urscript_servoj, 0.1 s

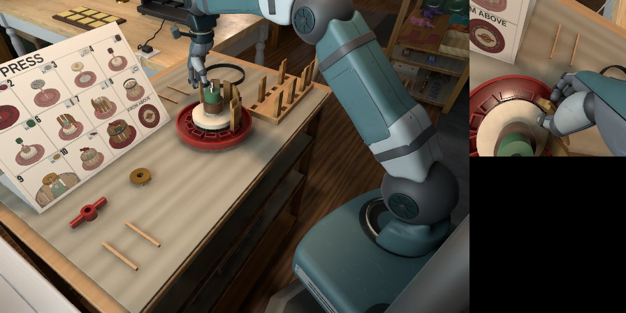R joints -8 43 62 75 10, 633 104 107, -59 2 -80, 80 -2 -60, 15, tips 17 45 122, 23 74 96, 4 76 101. Torso joints 486. Base. Camera -62 453 572, 61 -40 -68, -54 -84 0
servoj([-0.1446, 0.7445, 1.0767, 1.3119, 0.1731])
rq_move(216)
set_thumb([0.017, 0.045, 0.122])
set_index([0.023, 0.074, 0.096])
set_middle([0.004, 0.076, 0.101])
set_torso([0.486])
set_base([0.000, 0.000, 0.0000])

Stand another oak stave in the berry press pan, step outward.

rq_move(198)
set_thumb([0.015, 0.038, 0.124])
set_index([0.023, 0.075, 0.096])
set_base([0.000, 0.000, -0.0001])
